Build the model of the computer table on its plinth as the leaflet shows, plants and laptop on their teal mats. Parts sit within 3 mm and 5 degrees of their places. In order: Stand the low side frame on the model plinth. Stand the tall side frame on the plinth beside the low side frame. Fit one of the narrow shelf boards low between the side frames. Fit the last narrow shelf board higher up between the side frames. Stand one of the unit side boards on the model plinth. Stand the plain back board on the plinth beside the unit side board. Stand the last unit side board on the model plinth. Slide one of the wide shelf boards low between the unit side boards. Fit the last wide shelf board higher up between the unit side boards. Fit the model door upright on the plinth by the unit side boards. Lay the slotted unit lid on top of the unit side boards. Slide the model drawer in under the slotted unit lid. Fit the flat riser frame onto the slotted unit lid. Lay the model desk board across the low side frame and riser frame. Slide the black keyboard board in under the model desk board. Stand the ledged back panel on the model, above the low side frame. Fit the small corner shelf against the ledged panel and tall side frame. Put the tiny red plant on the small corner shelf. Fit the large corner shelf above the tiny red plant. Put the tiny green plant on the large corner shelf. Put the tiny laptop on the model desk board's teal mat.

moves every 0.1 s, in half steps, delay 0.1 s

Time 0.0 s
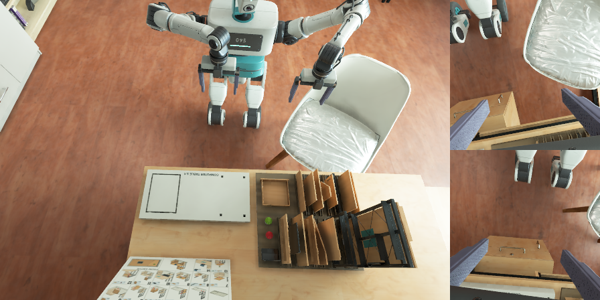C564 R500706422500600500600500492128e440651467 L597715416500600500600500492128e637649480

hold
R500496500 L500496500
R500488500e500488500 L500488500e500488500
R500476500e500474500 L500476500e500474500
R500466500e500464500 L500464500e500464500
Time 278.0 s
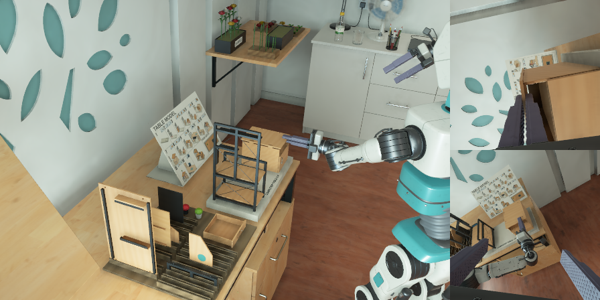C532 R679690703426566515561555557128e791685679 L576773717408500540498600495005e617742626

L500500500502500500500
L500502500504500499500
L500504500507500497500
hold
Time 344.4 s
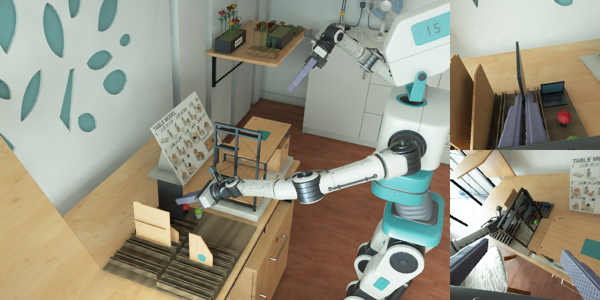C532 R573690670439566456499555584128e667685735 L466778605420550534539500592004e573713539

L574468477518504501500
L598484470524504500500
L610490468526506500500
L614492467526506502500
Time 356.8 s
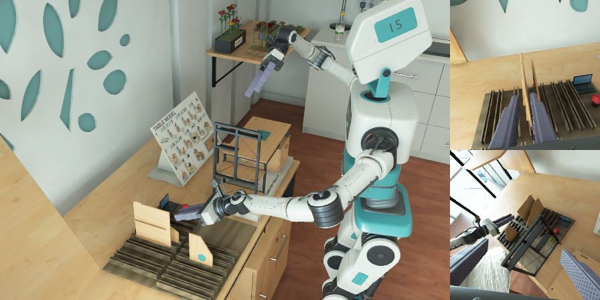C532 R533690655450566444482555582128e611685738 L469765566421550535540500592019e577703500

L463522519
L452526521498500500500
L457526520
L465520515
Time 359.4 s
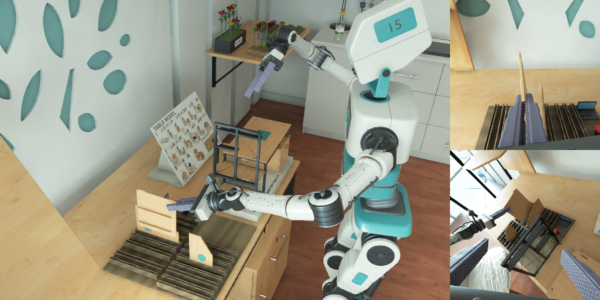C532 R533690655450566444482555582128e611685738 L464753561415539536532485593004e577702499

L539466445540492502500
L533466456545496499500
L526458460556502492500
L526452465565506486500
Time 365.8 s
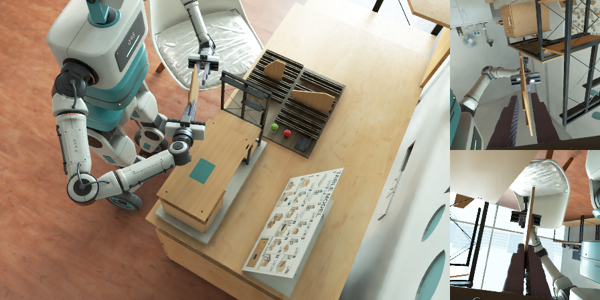C562 R483794456511531595401501511004e409766358 L488813494490468406599502488022e465783604

R507480480498504500500 L517484531482510551500
R514462461496506500500 L519476523477510561500
R519442441496512502500 L519476519477512565500
R529430427494514502500 L519474517477512567500
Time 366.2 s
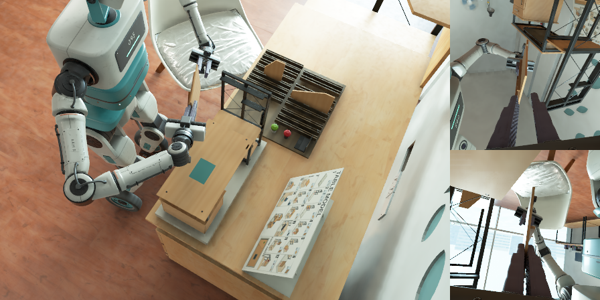C562 R485790451513533594401501514004e407763357 L491810502498454411591535480022e464785603

R541430422492514502500 L521474517475512567500
R557436422492516504500e510466496 L523476517475512567500
R573446425494516504500e528472501 L523478517477512567500
R585454430494516504500e550478508 L523480519477512567500
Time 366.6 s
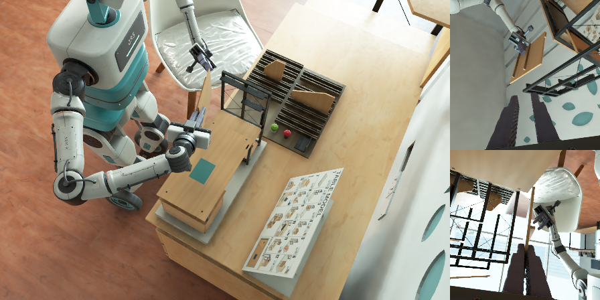C562 R494775434523539589403500525004e406755355 L496804506517442420561570462022e462786603

R595460434492518504500e558476512 L523480519475512567500
R598462444490520502500 L523482517475512565500
R598464456490524502500 L523484517477512565500
R585470468492522502500 L521484517477514567500
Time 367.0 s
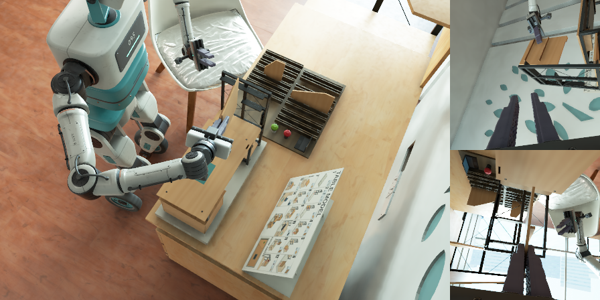C562 R514765419533545583407499537004e418750358 L501800510541443428515581444022e460783607

R563478479494518502500 L519486515477514567500
R539488488496512500500 L521486515475512565500
R516496495 L521486515475512565500
R504500500 L519486515477512567500
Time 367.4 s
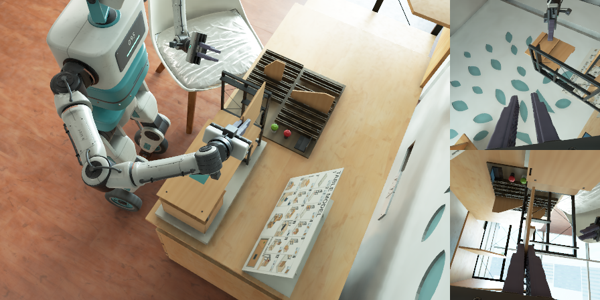C562 R528760414543550575413500549004e427746361 L506797514560457433470566431022e458773612

L517488515477512567500
L515488513477512563500
L514488511477512559500
L512490510482510551500
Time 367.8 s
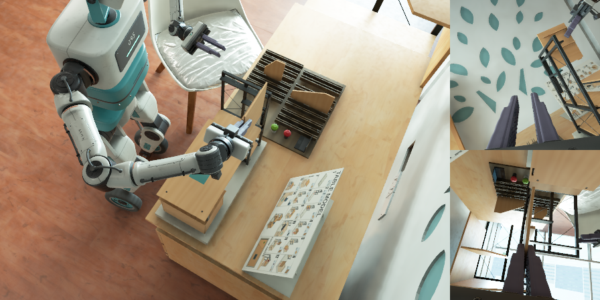C562 R529760414543550575413500550004e427746361 L510795517570476433441533427022e457757617

L508494508488506538500
L504498504493504520500
L502498502496502508500
hold
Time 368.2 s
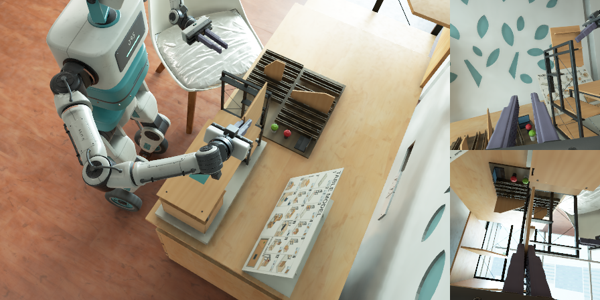C562 R529760414543550575413501550004e427746361 L512793519571493430430501429022e455744619

L500500500
hold
R502500502
R504500508
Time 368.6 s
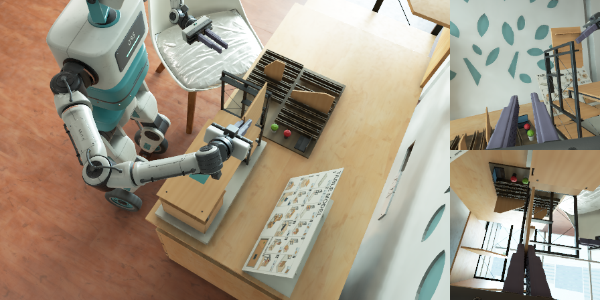C562 R529760414543550575413500550004e427746361 L512793519571493430429499429022e455744619

R509500514
R513502519500502500500
R515504517
R513504513
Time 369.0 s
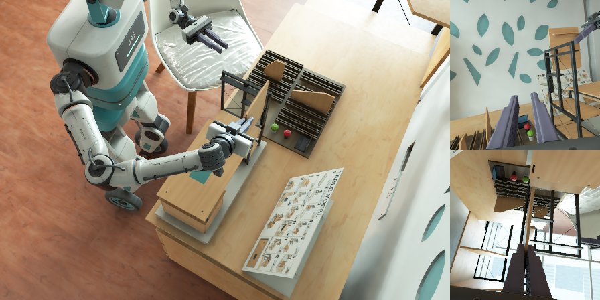C562 R531760417544550575413500550004e429746362 L512793519571493430429500429022e455744619

R512504510e512492505
R510504510e508494502
R508506508
R506512506
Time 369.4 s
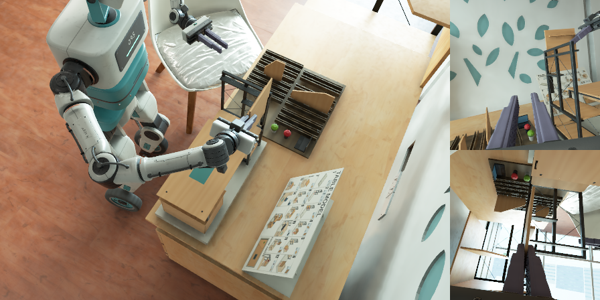C562 R533761420544550575413500550004e431745364 L512793519571493430429500429022e456744619

R504514504
R502516502500502500500
R500516500
R500516498
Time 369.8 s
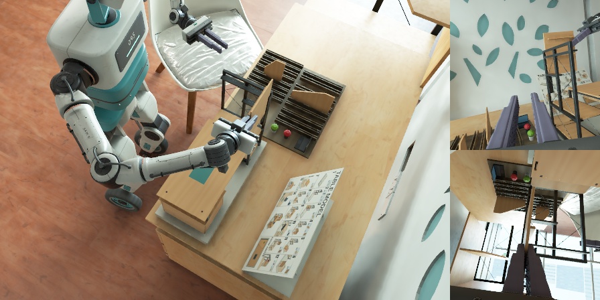C562 R534764421544550575414500550004e431747364 L512793519571493430429500429022e455744619

R500514498
R502510500
R502506500
hold
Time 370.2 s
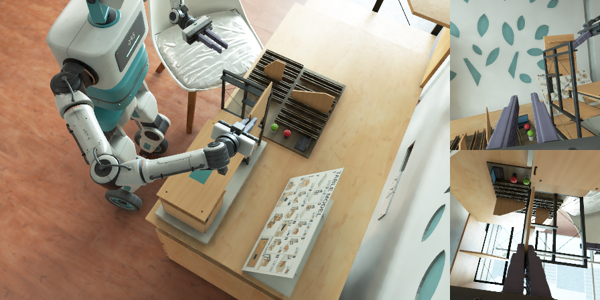C562 R534767421544550575414500550004e431748364 L512793519571493430429500429022e455744619

hold
hold
R500504500
R500512500
R500522500
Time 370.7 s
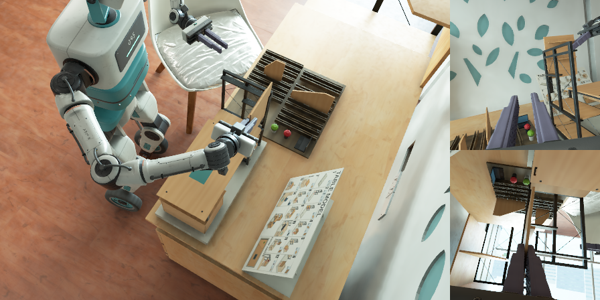C562 R534768421544550575414500550004e431748364 L512793519571493430429500429022e455744619

R498530500
R498536500
R500536500498500500500
R500530500
